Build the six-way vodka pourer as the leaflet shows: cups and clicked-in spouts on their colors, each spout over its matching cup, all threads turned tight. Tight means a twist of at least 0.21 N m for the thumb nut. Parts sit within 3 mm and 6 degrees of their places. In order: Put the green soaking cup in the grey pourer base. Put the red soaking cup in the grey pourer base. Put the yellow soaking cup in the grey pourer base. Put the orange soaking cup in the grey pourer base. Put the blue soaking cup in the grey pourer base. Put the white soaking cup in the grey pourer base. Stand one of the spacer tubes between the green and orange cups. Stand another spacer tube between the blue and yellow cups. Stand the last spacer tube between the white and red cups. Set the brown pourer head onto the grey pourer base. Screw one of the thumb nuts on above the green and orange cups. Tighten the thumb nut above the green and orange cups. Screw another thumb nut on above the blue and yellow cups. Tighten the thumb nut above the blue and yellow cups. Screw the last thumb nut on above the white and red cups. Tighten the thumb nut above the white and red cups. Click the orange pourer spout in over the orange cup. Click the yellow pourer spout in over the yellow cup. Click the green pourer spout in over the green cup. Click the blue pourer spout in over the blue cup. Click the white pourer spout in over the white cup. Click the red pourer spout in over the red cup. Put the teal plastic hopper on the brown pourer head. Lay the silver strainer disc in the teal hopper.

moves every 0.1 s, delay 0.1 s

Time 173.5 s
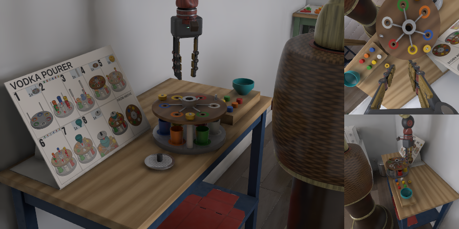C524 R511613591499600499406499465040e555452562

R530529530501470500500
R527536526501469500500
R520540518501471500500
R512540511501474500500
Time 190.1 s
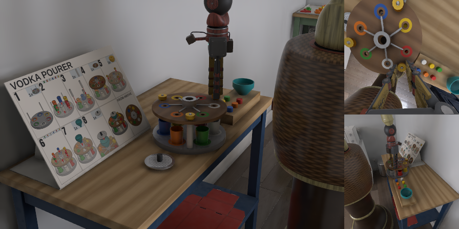C524 R532622569501600500513500599028e555451556

R502499499500479500500
R502499499500453501500
R502499499500439501500
R501499500500437500500
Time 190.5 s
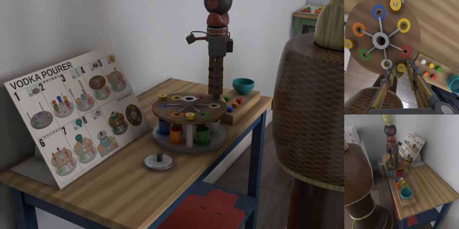C524 R533622569501600500495500600034e555451556

R501499500500437500500
R501498501500437500500
R502498501499437500500
R502499500499438500500
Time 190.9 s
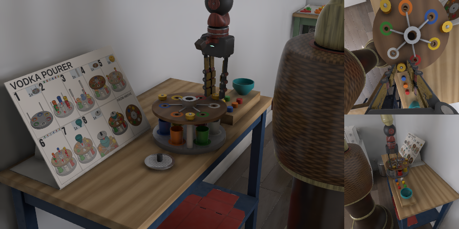C524 R533622569500600501418499558034e554451556

R501499500500438500500
R501499500500437500500
R501498500500437500500
R501499501499437500500
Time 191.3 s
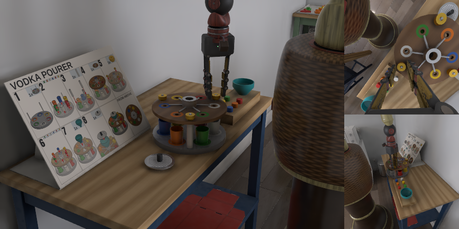C524 R533622569500600501407500462034e553450557

R500499501499437501500
R501499500499437500500
R501498500500437501500
R501498500500437501500
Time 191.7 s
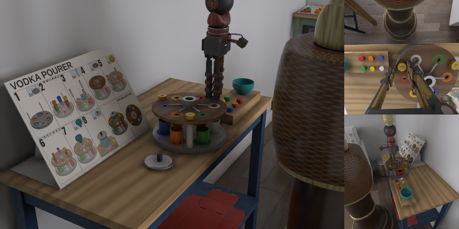C524 R533622569500600500461499408034e553450558

R501499500500437500500
R500498500500437500500
R501499499500437500500
R501499500500437500500
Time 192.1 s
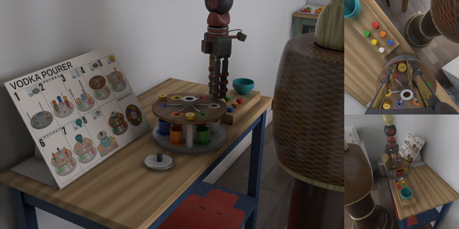C524 R533622569500600499557500418034e554451557

R501499500500437500500
R501498500499437500500
R501498499499437500500
R501499500500437501489
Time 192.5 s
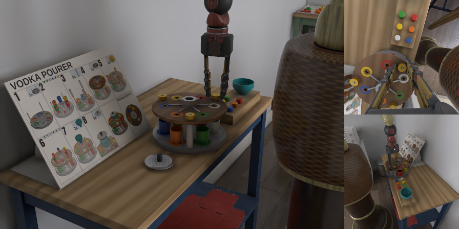C524 R533622569501600499600499494034e554451557

R501499500500437501500
R502499500500442500500
R501498500500462500500
hold
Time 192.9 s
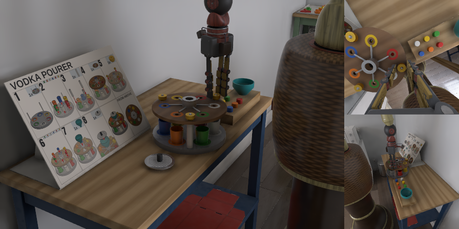C524 R533622569501600500571499570030e554451556

hold
R502498500500500500500
hold
R502498500500500500495
Re511506495
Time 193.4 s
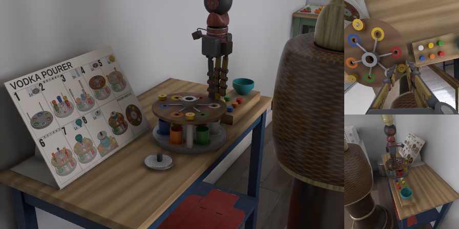C524 R532622569501600500567499575026e554451556

Re511506495
Re507505496
hold
hold
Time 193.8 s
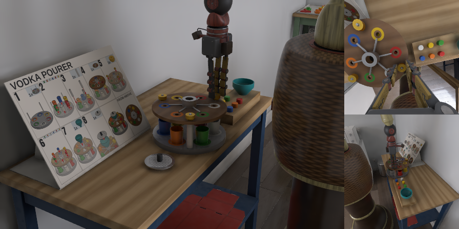C524 R532622569500600500567499574026e557452555

R502498501500525500500
R501499501500550500500
R501499501500562500500
R501499501500563500500
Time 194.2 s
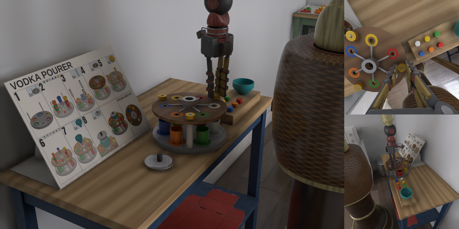C524 R533622569500600500587500548025e557452555

R501499501500563500500
R501499501500563500500
R501499501500562500500
R500499501500562499500
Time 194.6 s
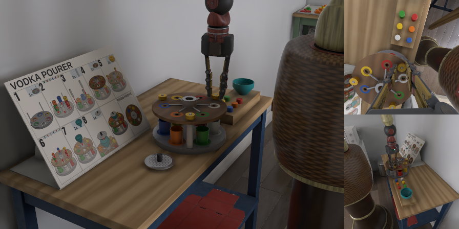C524 R533622569500600499592500462025e557452555

R500498501500563499500
R500498501501563500500
R500498501501563500500
R500498501501563500500
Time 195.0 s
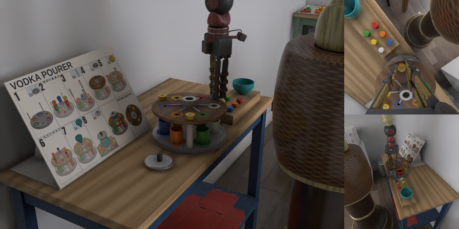C524 R533622569500600500518500402025e555451556

R500498501500563500500
R500498501501562501500
R500498501501562501500
R500498501501563500500
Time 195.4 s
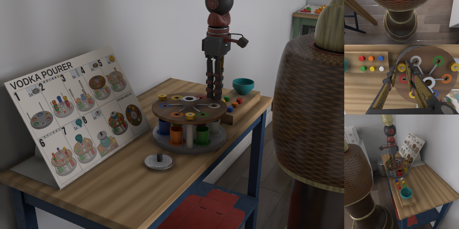C524 R533622569500600500434500424025e555451556

R500498501500563500500
R500498502501563500500
R500498502501563500500
R500498502501563500500
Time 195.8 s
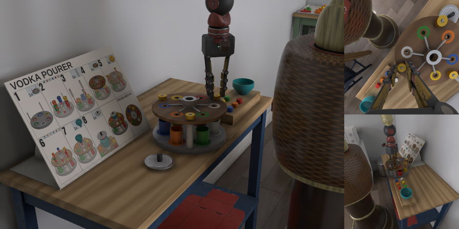C524 R533622569500600500400500493025e554451557

R500498502501563500500
R500498502501563500500
R500498502501562500500
R500498502501562500510
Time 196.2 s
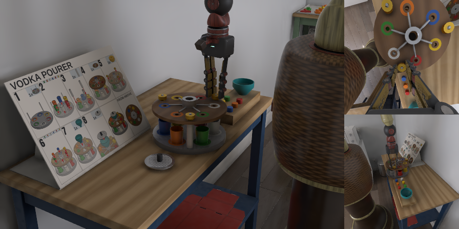C524 R533622569501600500432500574025e555451556

R501499502501563500508
R501499502501559500500
R501498501501539500500
R501498500501513500500
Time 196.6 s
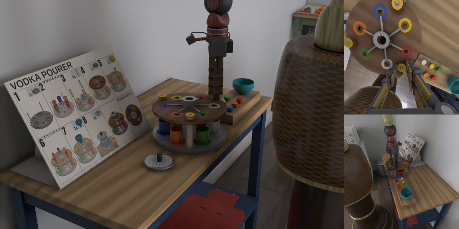C524 R533622569501600500521500598034e556452555

R501498500500479500500
R501499500500453501500
R501499500500440501500
R502499500500437500500
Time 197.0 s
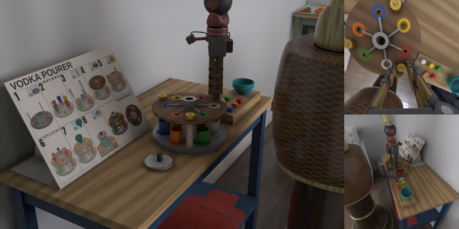C524 R532622569500600500495500600033e556451555

R502498500500437500500
R502499500499437500500
R501499500499437500500
R501499500500437500500
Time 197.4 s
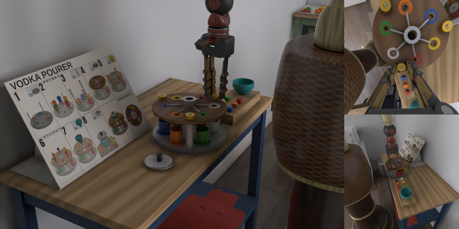C524 R533622569500600501419500558033e555451556

R501498500500437500500
R502498500500437500500
R501499501499437500500
R500499501499437500500
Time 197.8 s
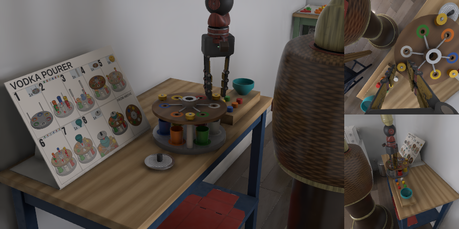C524 R533622569500600501408500462033e554451557

R500499501499437500500
R501499500500437501500
R501498500500437501500
R501498500500437500500
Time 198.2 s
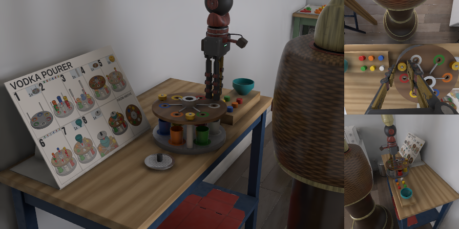C524 R533622569500600500461500408033e554451557

R500498500500437500500
R501499499500437500500
R501499499499437500500
R501499500499437500500
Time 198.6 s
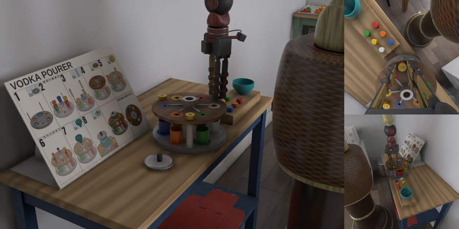C524 R532622569500600500548500412033e554451557

R501499500500438501500
R501498500500438501500
R501498500500437500500
R501498500500437500489
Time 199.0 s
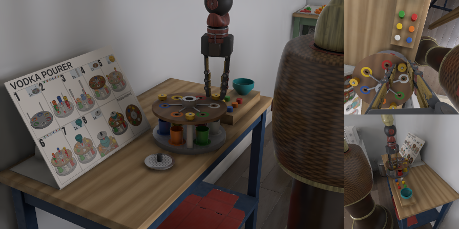C524 R532622569500600500600500493033e555451556

R502499499499437500500
R502499499499441500500
R501499500500462500500
R501498500500485501500
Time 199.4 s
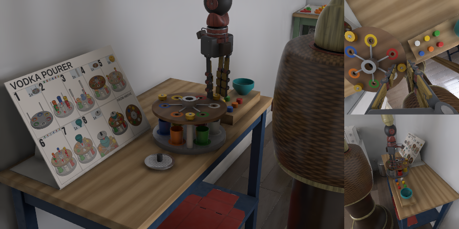C524 R533622569501600500576499565033e554451556

R501498500
hold
hold
R501498501500500500496
hold
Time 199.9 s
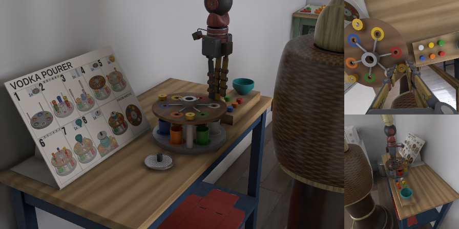C524 R532622569500600500567500574025e554451556

hold
R501498501500525500500
R501498501500550500500
R501498501501562500500
R501498501501562499500
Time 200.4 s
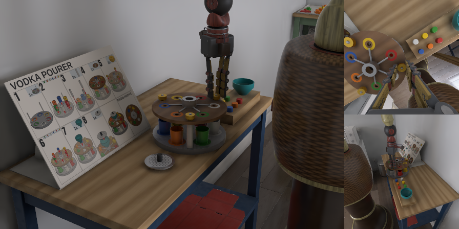C524 R533622569500600500596500528025e554451557

R501498500500563499500
R501499500500563500500
R500499500500563500500
R500499500501563500500
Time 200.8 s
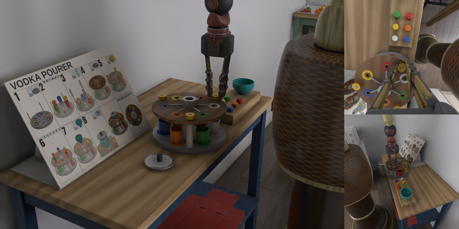C524 R533622569500600499588499452025e554451557

R500498501501563500500
R500498501500562500500
R500498501500563501500
R500499501500563501500
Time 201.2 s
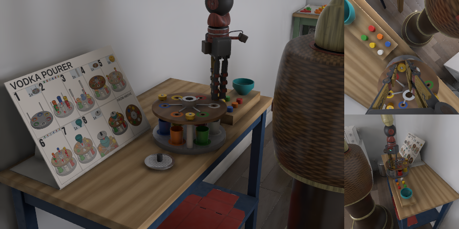C524 R533622569500600499506499400025e553451558

R500499501501563500500
R500499501501563500500
R500499501501564500500
R500499502501564501500
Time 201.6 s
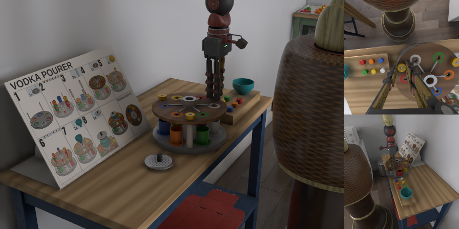C524 R533622569500600500426500433025e551451558

R500499502501563501500
R500499502500563500500
R500499502500562500500
R500499502501563500500
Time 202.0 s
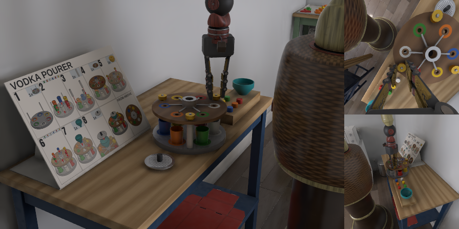C524 R533622569500600500400500504025e551451558

R500499502502563500500
R501498502501563500500
R501498502501563501500
R501498502501563501510
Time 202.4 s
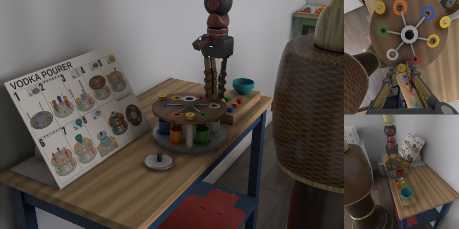C524 R533622569501600500450500587025e552451558

R501499502501563500508
R501499501501559500500
R501498501501539500500
R502498500500513500500
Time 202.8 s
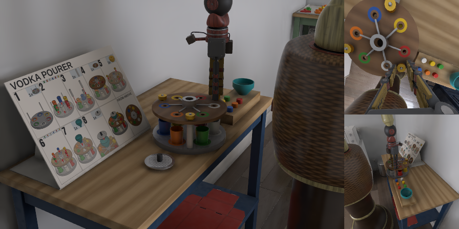C524 R532622569500600500521500598034e553451557

R502499500500480500500
R502499499500454500500
R501499499500442500500
R501499500500440500500
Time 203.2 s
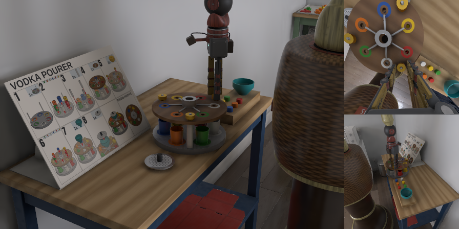C524 R533622569501600500485500599033e553451557

R502499500500439500500
R502498501499439500500
R502498500499440500500
R501499501499440500500
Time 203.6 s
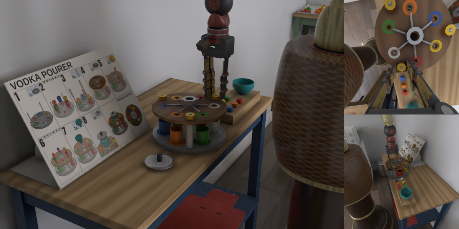C524 R533622569500600501415500553033e551451558

R501499500500439501500
R501499500500439501500
R501498500500439500500
R501499500499440500500
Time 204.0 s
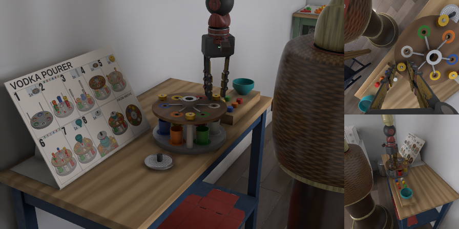C524 R533622569500600501409500459033e549450560

R500499501499440500500
R501499501499440500500
R501498500499439500500
R502499499499439500500
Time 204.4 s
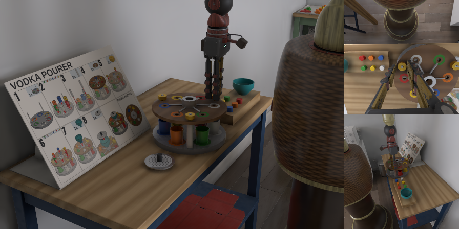C524 R533622569500600500471500404033e545449562

R501499500499439501500
R500499500499440501500
R501499500499440500500
R501499500499440500486e496502500
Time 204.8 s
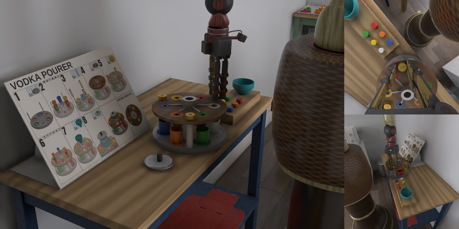C524 R532622569500600500555500416033e543449564

R501499500499440500500e497502501
R502499499500443500500e496502501
R502500499500463500500e496502500
R502500499500485500500e541511474
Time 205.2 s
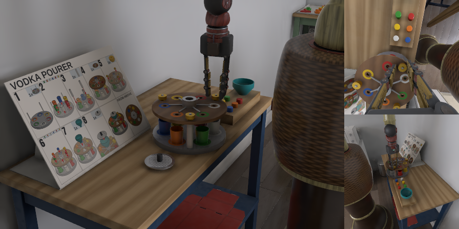C524 R533622569501600500597499475029e542449564

Re541510475
Re542510475
Re542510475
Re542510475
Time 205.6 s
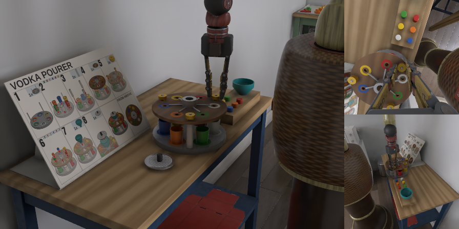C524 R533622569501600500597499476026e542449564

R500499500500500501490e542510475
Re542510475
Re542510475
Re542510475
Re542510475
Re542510475
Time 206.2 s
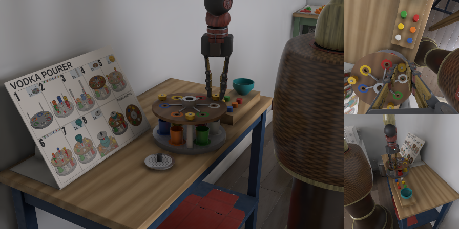C524 R533622569501600500597499476025e542449564

Re542510475
Re542510475
Re542510475
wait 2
R500499501500523501500
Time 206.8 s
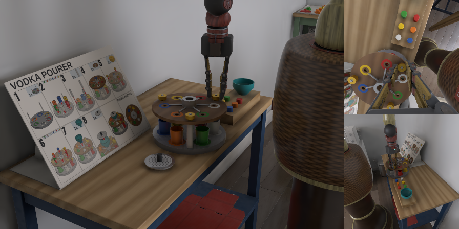C524 R533622569501600499597499477025e542449564

R501499501501546500500
R500499501501558500500
R500499501501559500500
R500499501500560501500
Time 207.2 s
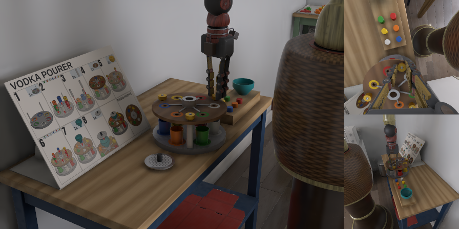C524 R533622569501600500559499419025e542449564

R500499501501560501500
R500499501501560500500
R500499501501557500500
R500499501501548500500
